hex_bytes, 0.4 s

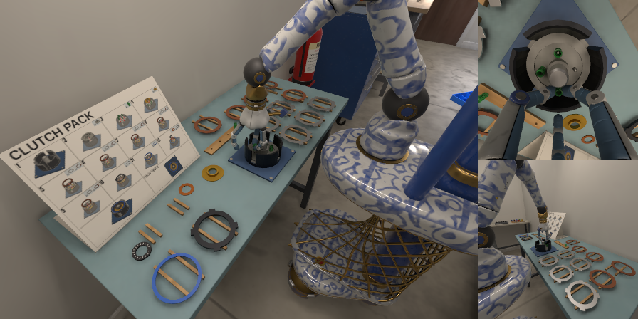R 46 541 638, 0 100 0, -35 0 -94, 39, tips 0 -13 146, 12 7 146, -48 28 147. Base. Camera 604, 0 69 72, 100 0 0

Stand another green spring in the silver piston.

8057FF87F800800800D43800800800800800800800800800800800800
